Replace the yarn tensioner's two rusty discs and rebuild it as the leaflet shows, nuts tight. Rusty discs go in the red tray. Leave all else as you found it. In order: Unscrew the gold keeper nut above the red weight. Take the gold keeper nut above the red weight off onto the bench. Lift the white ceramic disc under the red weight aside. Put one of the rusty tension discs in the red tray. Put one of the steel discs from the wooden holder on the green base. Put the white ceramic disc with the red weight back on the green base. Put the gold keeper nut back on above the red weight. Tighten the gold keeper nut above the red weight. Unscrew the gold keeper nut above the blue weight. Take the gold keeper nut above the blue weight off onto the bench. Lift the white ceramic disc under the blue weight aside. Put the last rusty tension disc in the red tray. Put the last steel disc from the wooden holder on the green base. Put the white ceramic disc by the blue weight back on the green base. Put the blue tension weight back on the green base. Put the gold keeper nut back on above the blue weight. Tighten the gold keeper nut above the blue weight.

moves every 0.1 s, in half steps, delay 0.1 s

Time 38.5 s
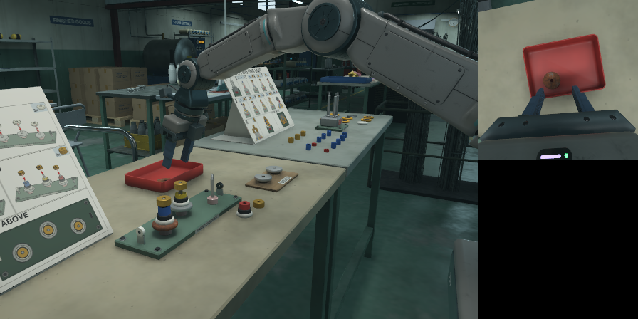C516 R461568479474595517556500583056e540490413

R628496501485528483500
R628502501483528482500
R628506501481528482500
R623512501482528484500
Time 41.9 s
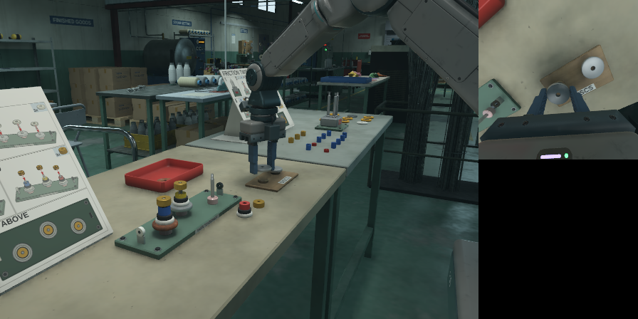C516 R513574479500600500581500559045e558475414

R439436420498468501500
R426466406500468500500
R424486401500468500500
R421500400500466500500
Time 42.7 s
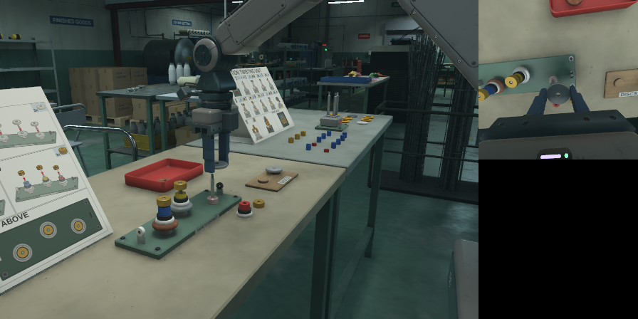C516 R486562443500600500548500588045e552466397

hold
R500500500
hold
hold
R500502500
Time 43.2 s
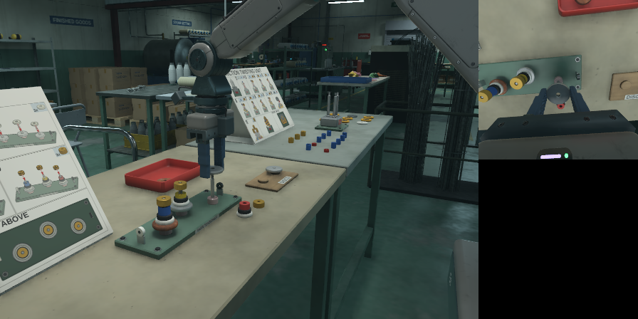C516 R485563441500600500547500588045e550466397

R500504500
R500508500
R500510500
R500510500
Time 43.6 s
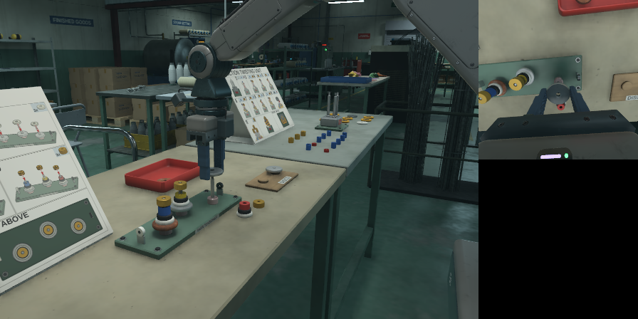C516 R484565441500600500547500588045e550467397

R500510500
R500512500
R500512500
R500508500
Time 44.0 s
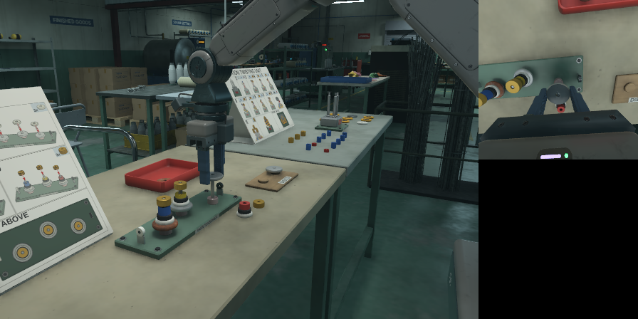C516 R484567441500600500547500588045e549468397

hold
hold
R500512500
R500528500
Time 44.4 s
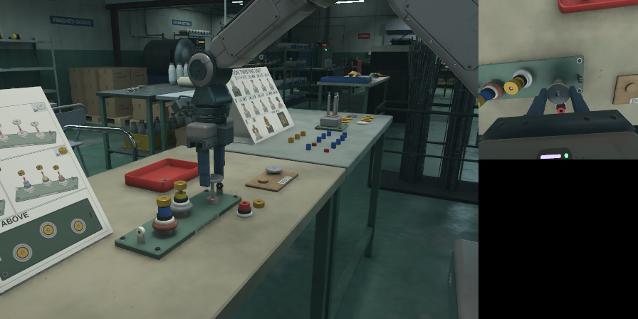C516 R484568441500600500547500588045e549468398

R501536502
R501534502
R502528499
R500522500
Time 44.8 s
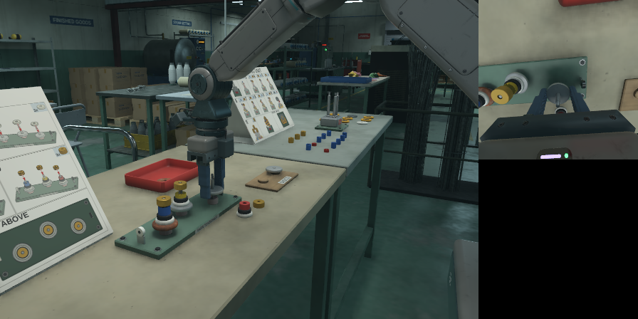C516 R484575441500600500547500588045e547471399

R500512500
hold
hold
R500500500500500500511
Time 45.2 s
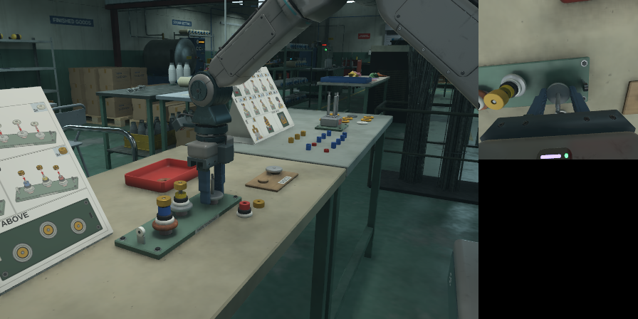C516 R484578441500600500547500588045e546472400

hold
hold
hold
R500488500
R500466500
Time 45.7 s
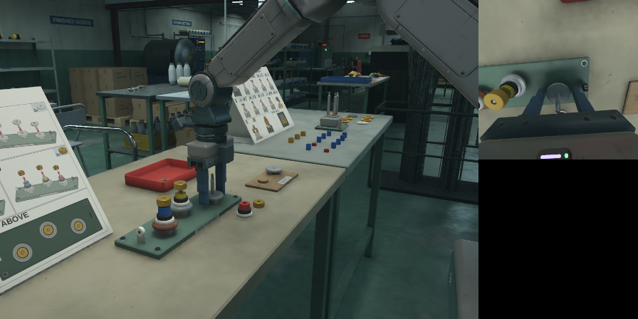C516 R484578441500600500547500588056e546472400

R500440500
R500424500
R516428493500500500487
R545450477e545454479
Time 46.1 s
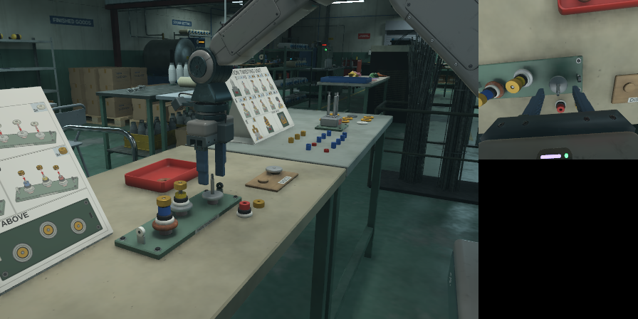C516 R484564441500600500547500588056e549468397

R567488465
R578528460
R565554464
R537562481
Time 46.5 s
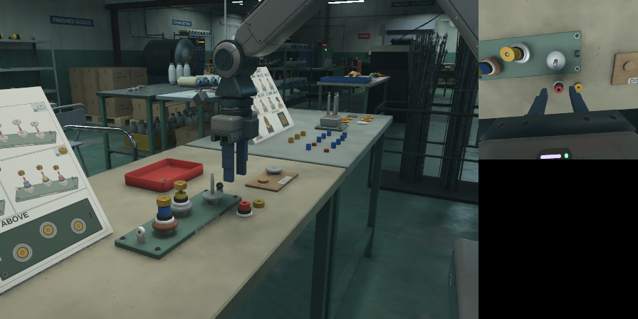C516 R499565434500600500547500588043e558459392

R513550494
R502526499
hold
hold
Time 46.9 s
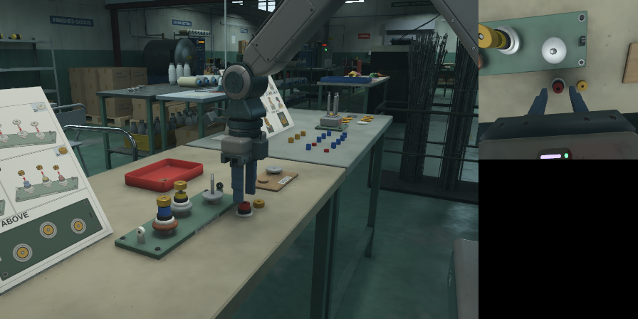C516 R501573432500600500547500588043e558459393

hold
R500518500
R500536500
R500544500
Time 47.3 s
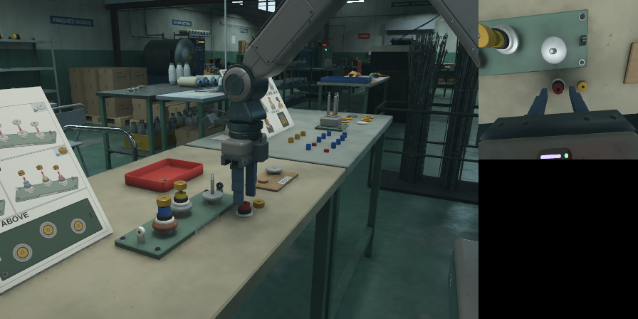C516 R502576432500600500547500588043e557460394

R500540500500500500495
R502526499
hold
R500502500
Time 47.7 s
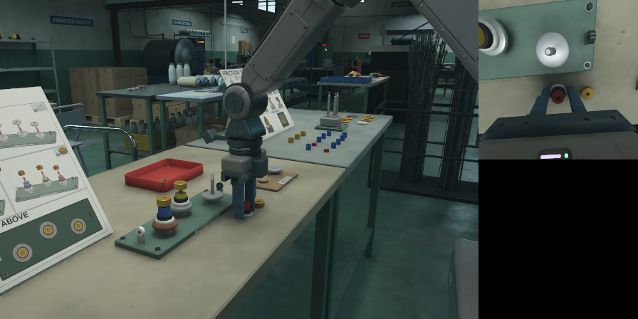C516 R502583432500600500547500588038e554463396

R500500500500500500497
hold
R500500500500500500465
hold
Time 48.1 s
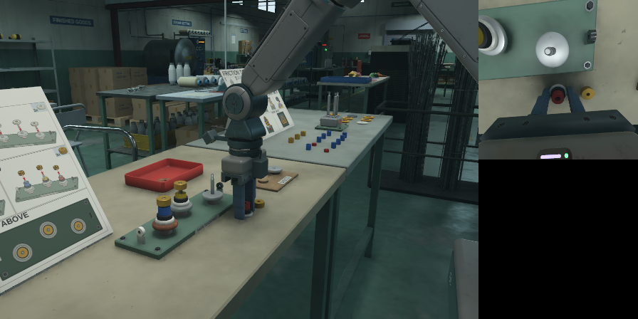C516 R502583432500600500547500588033e554463397

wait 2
R500488500
R500470500
R500440500
R498418501
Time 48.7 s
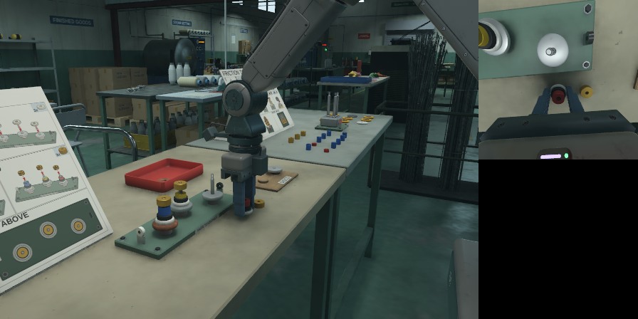C516 R501581432500600500547500588032e555462396

R486410508
R468418517
R442448531
R423480539
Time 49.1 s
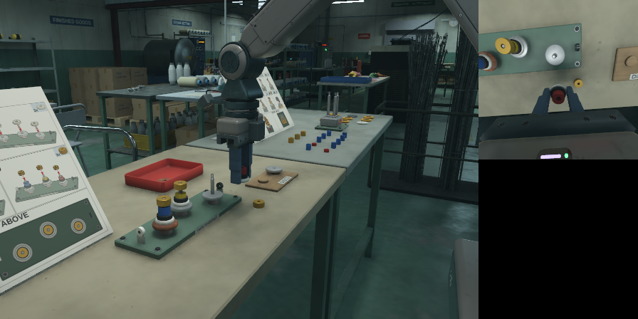C516 R498562434500600500547500588032e560457391

R433508535
R455518523
R481512511
hold
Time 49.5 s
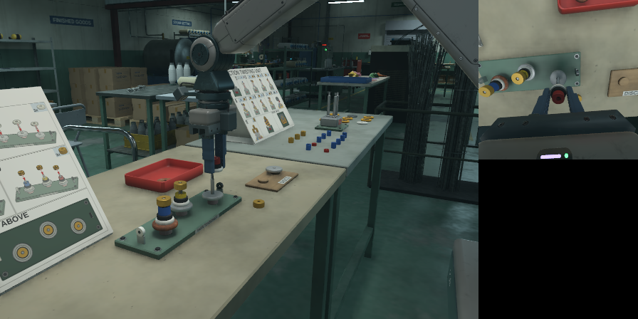C516 R485561441500600500547500588032e551465396

hold
hold
R500500500
R500502500
R499504498
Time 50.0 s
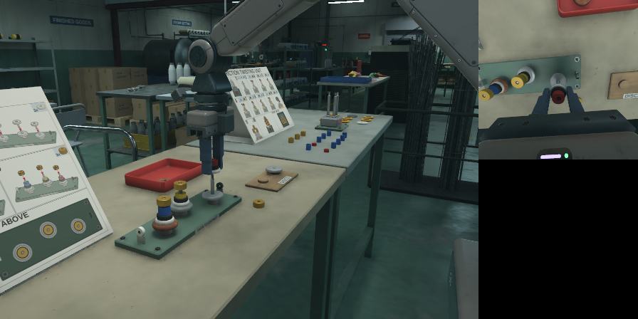C516 R485562441500600500547500588032e551466397

R499506498
R500510500
R500512500
R500512500
